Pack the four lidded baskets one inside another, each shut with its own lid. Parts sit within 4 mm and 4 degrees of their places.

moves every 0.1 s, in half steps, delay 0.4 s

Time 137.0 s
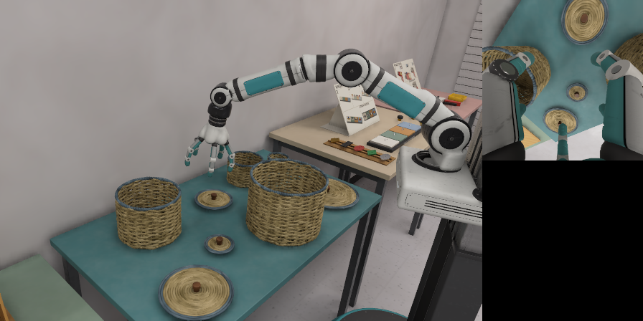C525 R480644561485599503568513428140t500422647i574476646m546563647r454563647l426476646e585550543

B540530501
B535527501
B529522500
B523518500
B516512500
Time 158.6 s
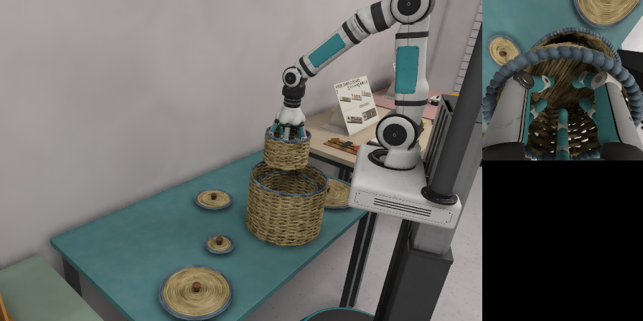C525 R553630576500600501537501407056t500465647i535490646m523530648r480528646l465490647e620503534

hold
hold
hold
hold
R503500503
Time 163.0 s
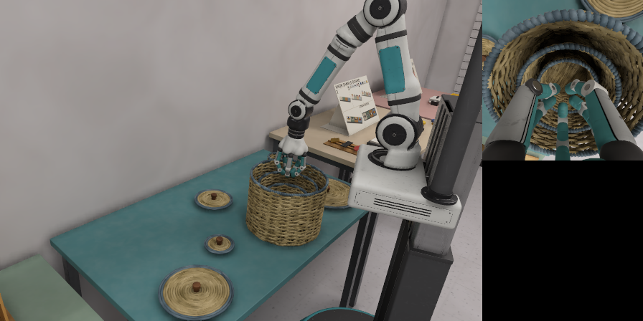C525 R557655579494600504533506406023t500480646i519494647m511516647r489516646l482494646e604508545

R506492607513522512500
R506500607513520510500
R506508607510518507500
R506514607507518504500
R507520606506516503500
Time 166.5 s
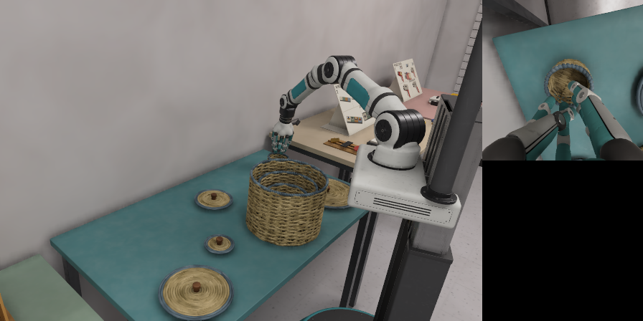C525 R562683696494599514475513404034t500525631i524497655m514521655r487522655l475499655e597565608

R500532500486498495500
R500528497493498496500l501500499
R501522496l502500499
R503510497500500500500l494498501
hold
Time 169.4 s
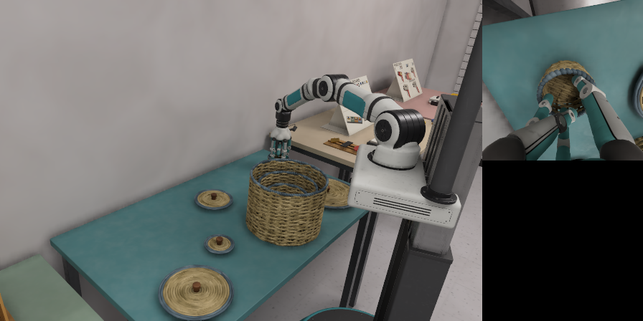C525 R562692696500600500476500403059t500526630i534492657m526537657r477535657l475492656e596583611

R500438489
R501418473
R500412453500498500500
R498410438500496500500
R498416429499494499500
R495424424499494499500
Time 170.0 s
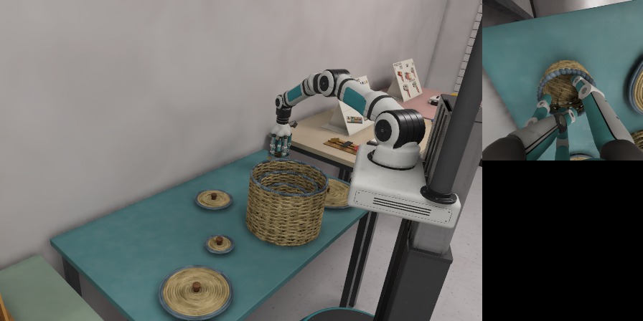C525 R562685695500600500476500403059t500526630i533491657m527537657r475533657l472491657e596576610

R495430418497494500500
R496432414497492500500
R496436411499492499500
R496440411500492500500
R496444408499490501500
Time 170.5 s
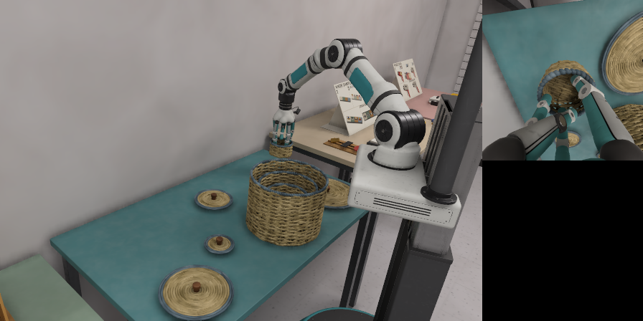C525 R561663679500600501480501402059t500526630i533491657m527537657r475533657l472491657e597547599

R496446405497490500500
R494450404499490499500
R494454404499488499500
R494456401497486500500
R496460400497486500500
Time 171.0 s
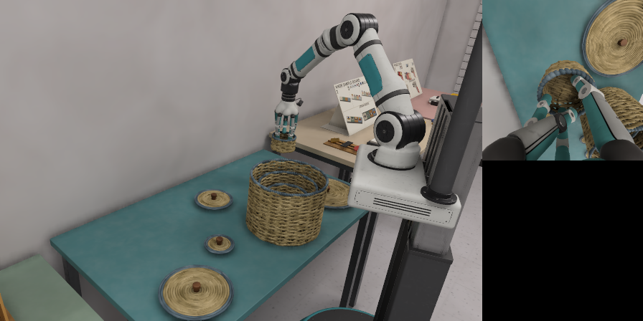C525 R560646655500600501487501401059t500526630i533491657m527537657r475533657l472491657e600525581

R496464400499486499500
R496468400499484499500
R494470398499482501500
R495476397499480501500
R497482395499478499500
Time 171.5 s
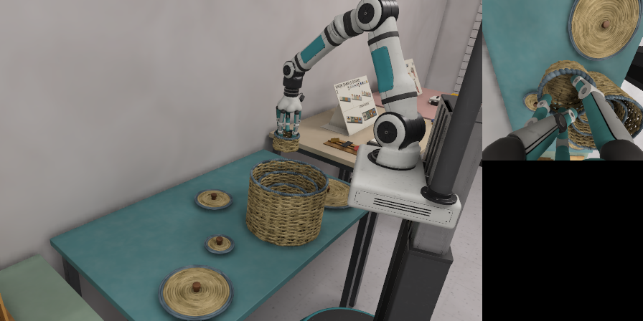C525 R558634629500600500499500400059t500526630i533491657m527537657r475533657l472491657e606512561

R494488395499476499500
R494496395497476500500
R496506400497474500500
R496514405497474500500
R495518424499478501500
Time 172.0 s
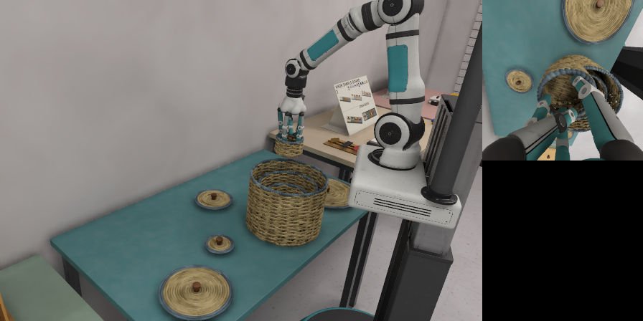C525 R557627600500600501516501401059t500526630i533491657m527537657r475533657l472491657e615505542

R497518445499484501500
R499512472
hold
hold
hold
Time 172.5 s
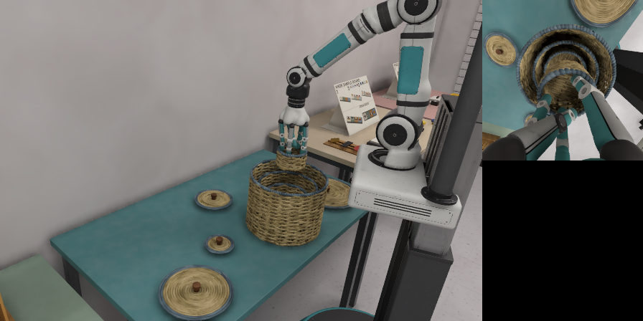C525 R555630574500600501538501408059t500526630i533491657m527537657r475533657l472491657e623503533

hold
R501498501500498500500
R500514503
R499542504
R500572506
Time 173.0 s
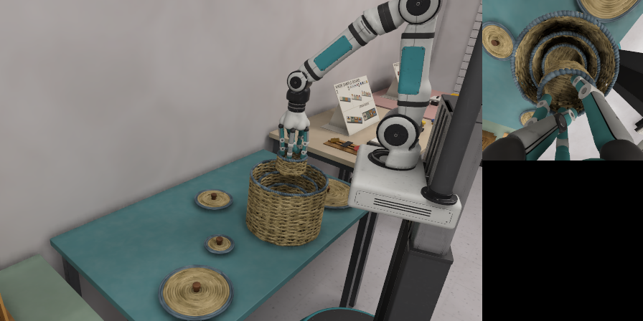C525 R555631571500600500541500409059t500526630i533491657m527537657r475533657l472491657e623503532

R500592506
R500602503
R503604500
R503604500
R503604500
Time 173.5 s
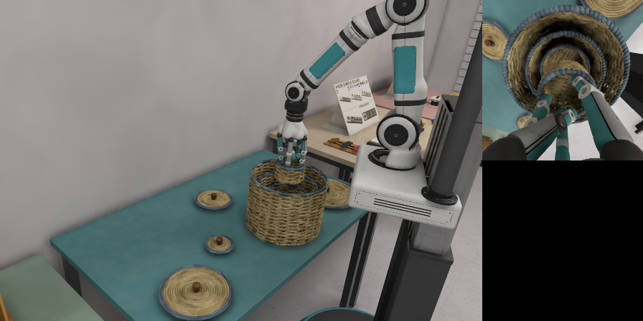C525 R555643571500600500542500409059t500526630i533491657m527537657r475533657l472491657e616504537

R503592500
R503574500
R503550500
R503530500
R503514500
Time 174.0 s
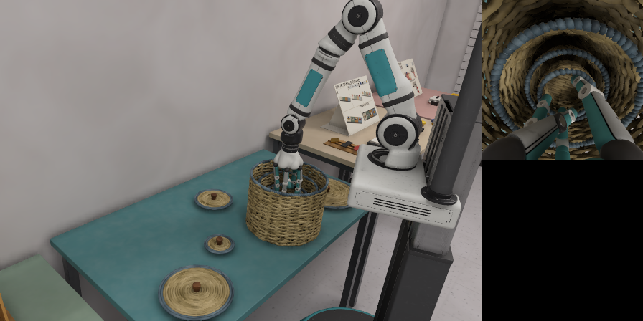C525 R555672572500600500542500409059t500526630i533491657m527537657r475533657l472491657e591514551

hold
hold
hold
hold
R501500501
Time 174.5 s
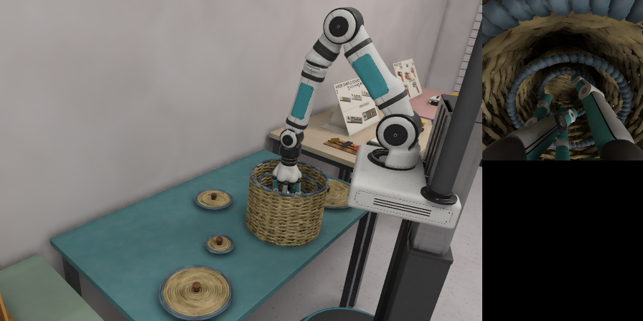C525 R555682571500600500542500409059t500526630i533491657m527537657r475533657l472491657e580522557

R502500504
hold
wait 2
R501498499
R503496497
R504498498
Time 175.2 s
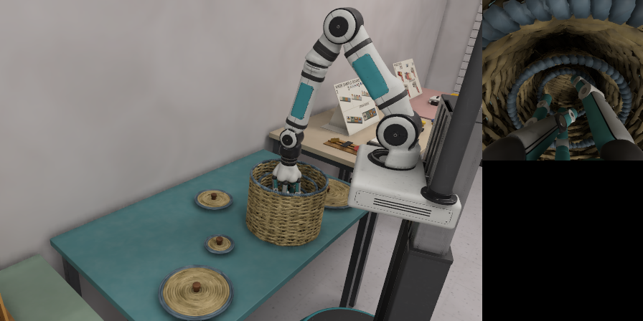C525 R555682572500600500542500409059t500526630i533491657m527537657r475533657l472491657e580522557

R503500500
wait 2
Ri491506498m492491500r508494500l502505499
R503498500i490507498m486483498r516485497l502506499
R503496500i489508498m485482498r516486498l498506500
R503492500i496504499m491488498r509492498l496502500
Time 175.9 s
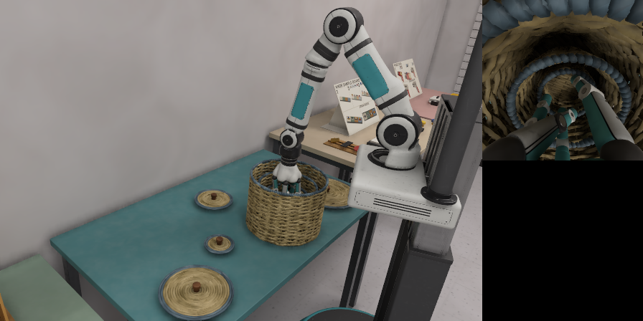C525 R555682572500600500542500409059t500526630i533491657m527537657r475533657l472491657e580522557

R503476500i499500500m497496499r501498500
R503456500i501499500m501501500r501497499
R503436500m502502500r499501500l498499500
R503422500m501502500l495499501
R501416501
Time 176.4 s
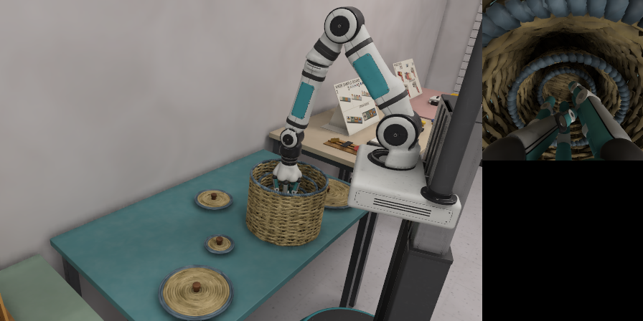C525 R555681572500600500542500409034t500526630i524498655m514521656r488522656l475499656e581522557

R501420501l495498501
R501436501l495498501
R503452500m502503501l497499501
R500474500
Rl496499501
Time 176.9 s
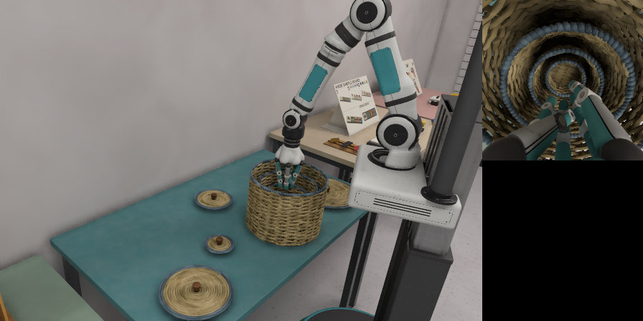C525 R555662572499600500542501409029t500525631i525497655m512517655r489519655l476499655e596511548

R501500501m503504501
Rm503504501
Rm503504501l499500500
Rm502504501
Rt500495504i504498501m503505501r497506501l496498501
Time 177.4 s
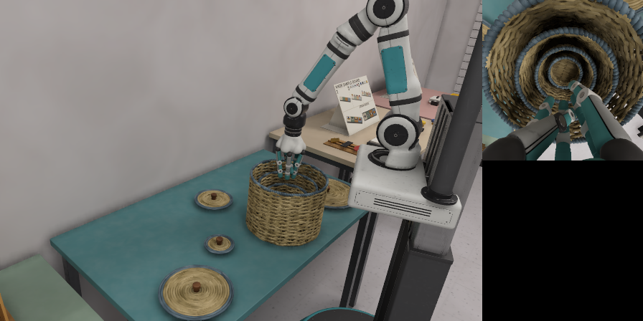C525 R555654571500600500542500409031t500525630i525497655m514519656r489519655l472498656e605507543

Rt500470518i519492502m512517501r486519502l480492501
Rt500439526i540484500m525533498r474535500l460482499
Rt500411519i547481495m528538494r467544495l451478493
Rt500413500i545482490m526535491r469540491l455480489
Rm519526489r478528489l470487489
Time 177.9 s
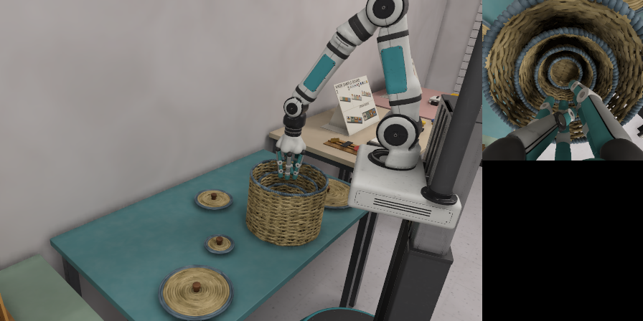C525 R555654572500600500542500409034t500523632i526496655m517525657r488519655l472498656e605507543

Rt500471491r487517492
hold
Rt500497498
R494486500501500501500t500503499i498501499m499498499r501498499l502501499
R482466499504498507500t500507499i494502499m497495500r503495499l506502500
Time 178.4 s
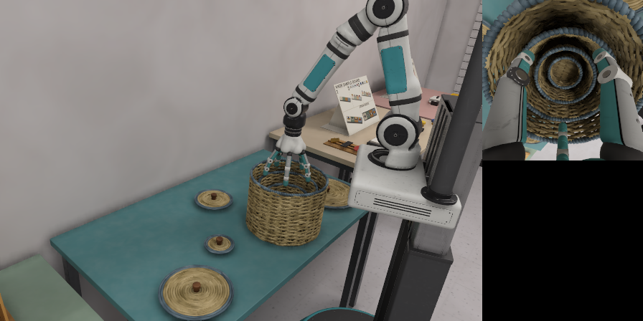C525 R555654572500600500542500409151t500416649i582473649m549567650r452567650l419474649e605507543

R462452494506494514500t500509500i491503500m495492500r505492500l509503500
R440450490511488521500t500510500i490503500m494492500r506492500l510504500
R420456491512486525500t500509500i490503500m494491500r506492500l510504500
R411466490511486527500t500507500i490503500m494491500r507491500l510504500
R408476490509486525500t500505500i490503500m493491500r506491500l511503500
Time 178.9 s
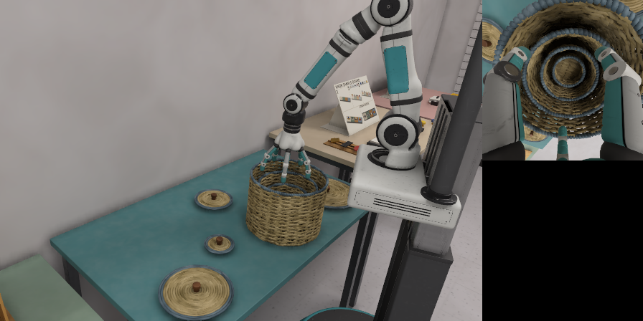C525 R552649571496600502543504410153t500415647i581474647m550569647r450568647l420474647e607506541

R406484489508488518500t500505500i489504500m493491500r507491500l511503500
R403492489505488513500t500506500i490504500m493491500r507491500l511503500
R402502490502488507500t500508500i490504500m493491500r507491500l511504500
R405516493499490501500t500508500i490503500m493491500r507491500l511504500
R409530491499492499500t500509500i489503500m493490500r507491500l511504500
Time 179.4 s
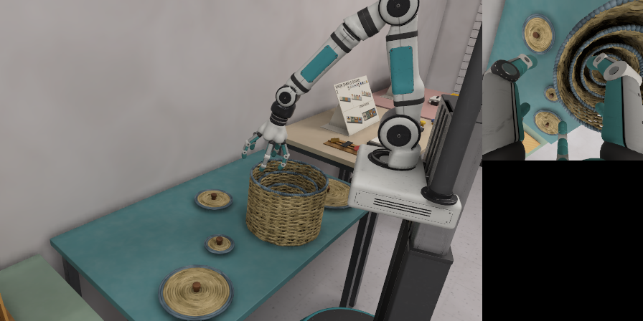C525 R528639568474596510551523417123t500428647i566479647m540555647r460555647l435479647e610505537

R416544493499492499500t500509500i489503500m493490500r507490500l511504500
R428558492499494499500t500509500i489504500m493490500r507490500l511504500
R445572495499496499500t500509500i489504500m493490500r507490500l512504500
R462582497t500510500i488504500m493491500r507490500l511503500
R477578498500498500500t500510500i494502500m497496500r503495500l505501500
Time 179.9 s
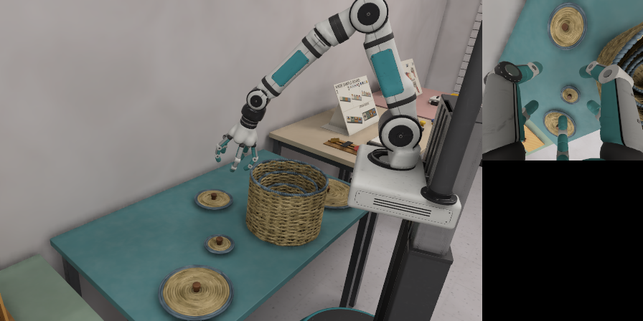C525 R501644565471595509558525422093t500439647i550484647m530542647r470542647l451484647e592511540

R492564500t500511500i494502500m497496500r503496500l504501500
R500540500t500511500m499498500
R504516501t500503499i495501499m497496499r503496499l505502499
Rt500509497i485505495m491488495r509488495l515505495
Rt500503500i500500499m500500499r500500499l501500500
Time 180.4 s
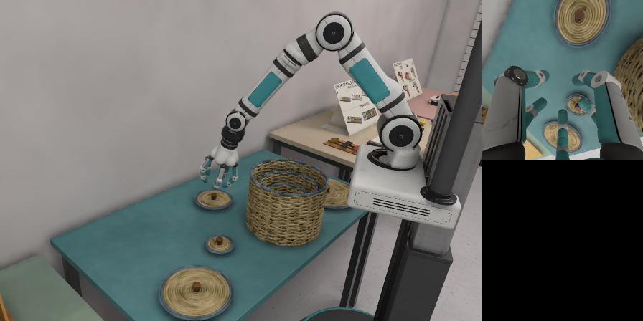C525 R489664564473596507561523424064t500454647i536488647m522530647r478530647l465488647e571525543

R501498501t500505499i496501498m498497498r502497498l504501498
Rt500500501i507498502m505506502r495506502l492498502 B498503500
Rt500500501m503504502r497504502 B493510500
B486519500
Ri502499501l498499501 B479528500
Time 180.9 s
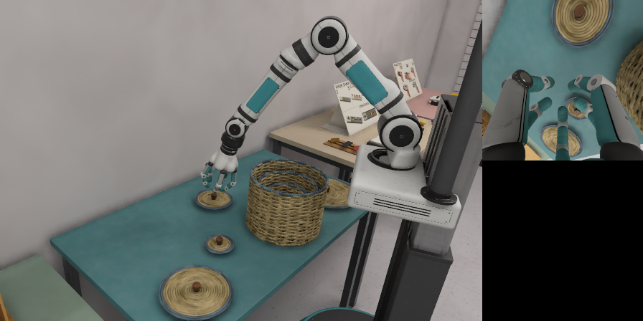C525 R489668564473596507561523424045t500465646i528491645m517523645r483523645l473491645e568528544

B475535500
B473538500
B473538500
B475535500
B479528500
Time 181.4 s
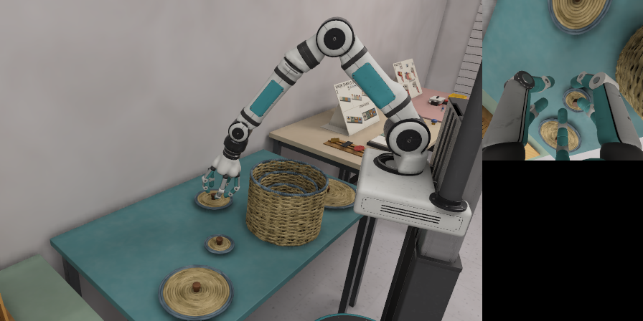C525 R492668553473596507561523424053t500465647i533489646m520528647r480528647l467490646e571528535

B485520500
B493510500
hold
hold
hold
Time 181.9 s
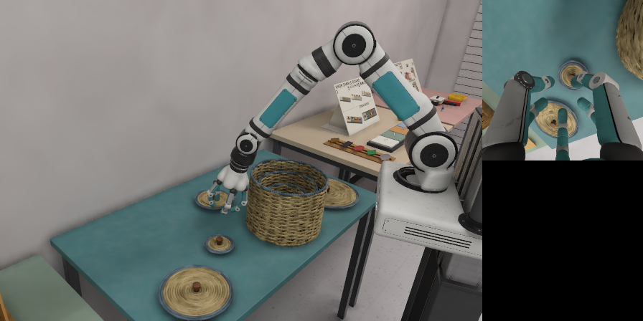C525 R498668530473596507561523424053t500465647i533489647m520528647r480528647l467489647e577528513

hold
hold
hold
hold
hold
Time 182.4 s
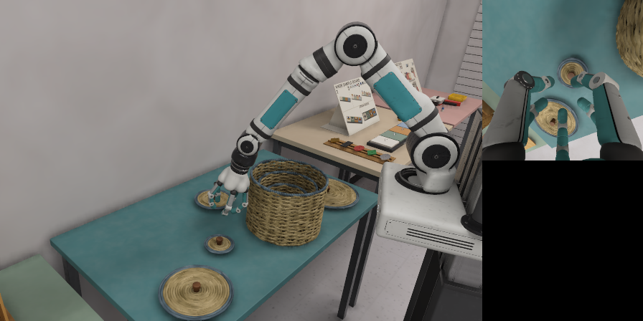C525 R498668530473596507561523424053t500465647i533489647m520528647r480528647l467489647e578528510

R503504500
R503516500e497520500
R501532501e500536500
R503546503e497548500
R501550501e496548502
R503546500e497546500
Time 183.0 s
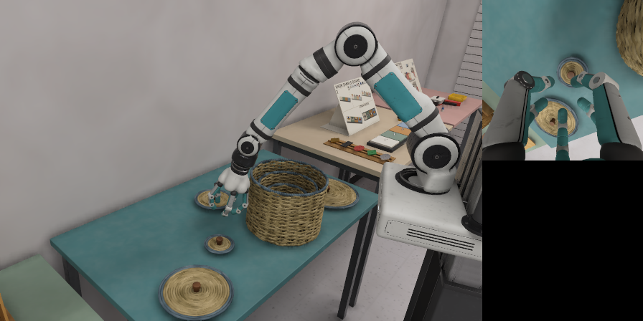C525 R499669529473596507561523424053t500465647i533489647m520528647r480528647l467489647e578529510

R503540500e500544500
R504540501e500544500
R503538503e500542500
R501528501e504536498
R501512501e506522497
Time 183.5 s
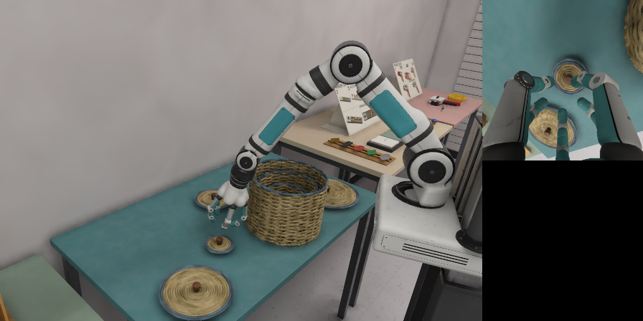C525 R498682529473596507561523424053t500465647i533489647m520528647r480528647l467489647e577540510

R503502500
hold
hold
hold
R499512501t500502500i499500500m499499500r501499500l501500500
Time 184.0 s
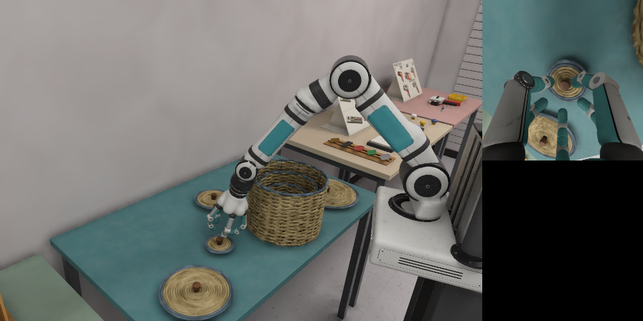C525 R499689529473596507561523424053t500465647i533489647m520528647r480528647l467489647e578550510

R494524500t500505500i496502500m497496500r503496500l504501500
R492536500t500506500i495502500l505502500
R492538500t500506500i495502500m497496500r503496500l505502500
R497536500499498501500t500506500i495501500m497496500r503496500l505502500
R500528500t500505500i495501500m497496500r503496500l505501500
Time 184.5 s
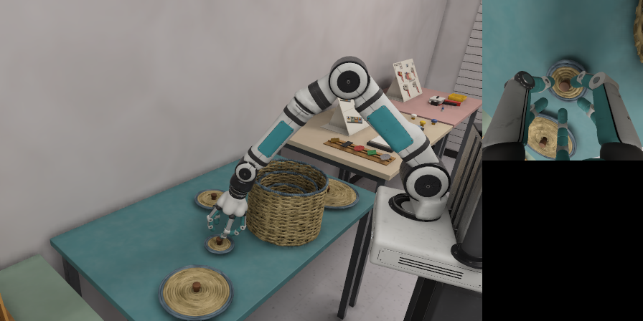C525 R498691529473596507561523424052t500466647i533489647m520528647r480528647l467489647e577550510

R501518501t500505500i495502500m497496500r503496500l505501500
R501510501t500505500i495502500m497496500r503496500l505502500
R501504501t500505500i495502500m497496500r503496500l505502500
Rt500506500i495502500m497496500r503495500l505502500
Rt500504500i495502500m497496501r503495500l505502500
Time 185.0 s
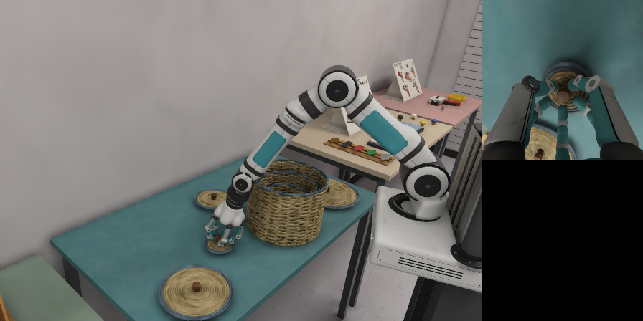C525 R496701529472596506562523425036t500475647i526492647m516522647r484522647l474492647e572557511

Rt500500499i494502500r503495500l505502500
Ri494502499m499498500r504495499l506502499
Ri494502499m500501499r501499499l501500499
Rt500507498i492502496m495493496r505493496l508503496
Rt500516493i481506488m488483489r513484488l520507488
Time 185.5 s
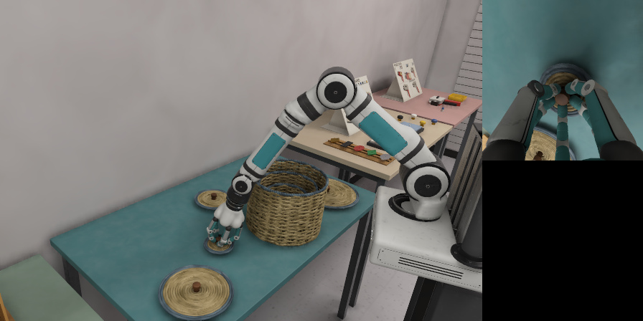C525 R496702529472596506562523425022t500481647i519494647m511515647r488516647l481494647e571558511

Rt500523487i471509477m482475479r519475478l530510478
Rt500523486i470510476m481474478r520473476l532510476
Rm481475478
Rt500522486i471509478
Rm482476479r520474477
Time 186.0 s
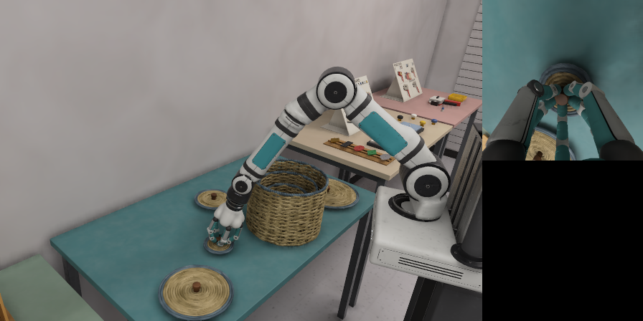C525 R496702529472596506562523425018t500483646i515495647m510513646r489514647l483495647e571558511

hold
R503494500
R503468500
R501438501
R501410501
R503396503
R506390505500502497500
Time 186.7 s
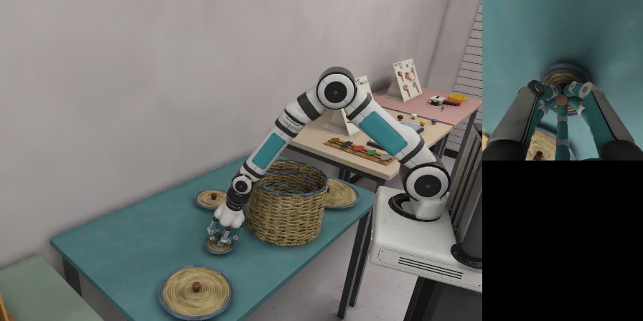C525 R496701529472596506562523425017t500483646i515495646m510513646r490513646l483495646e571558511

R510390507500502494500m481476478l531508476
R517392511498502493500
R525394518497504494500
R536398526498508496500
R548404531498510496500
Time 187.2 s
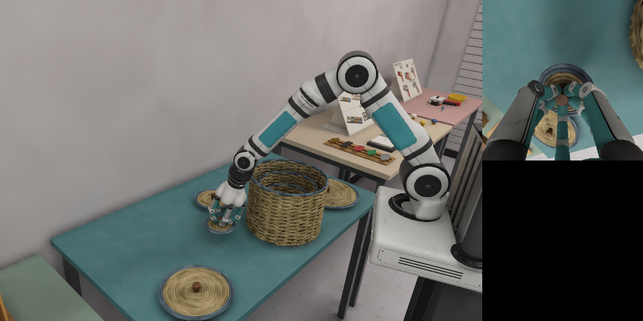C525 R497678529473596507561523424017t500483646i515495646m510513646r490513646l483495646e583545508

R559416539500510497500
R569428546499512499500
R579444553499516499500
R585458555501520499500
R588472558501520499500
